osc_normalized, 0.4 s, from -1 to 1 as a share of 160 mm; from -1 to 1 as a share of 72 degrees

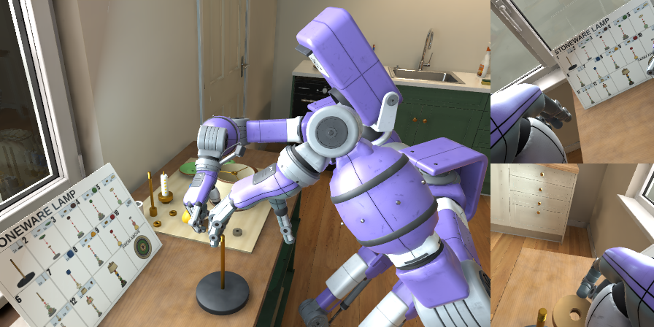R 497 -24 200, -20 28 -94, 81 59 0, 27, tips 16 19 106, 16 77 108, 6 44 64, -10 42 57. L 493 230 362, 0 0 -100, -91 42 0, 96, tips 15 12 123, 21 -106 124, 4 -106 125, -13 -107 122. Base. Camera 675 669 722, -31 -84 -44, -94 34 3

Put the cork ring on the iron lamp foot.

[-0.039, 0.061, -0.002, 0.000, 0.000, 0.000, 0.75, 0.000, 0.000, 0.000, 0.000, 0.000, 0.000, 0.000, 0.000, 0.000, 0.000, 0.000, 0.000, 0.000, 0.000, 0.000, 0.000, 0.000, 0.000, -1.00, 0.000, 0.000, 0.000, 0.000, 0.000, 0.000, 0.000, 0.000, 0.000, 0.000, 0.000, 0.000, 0.000, 0.000, 0.000]
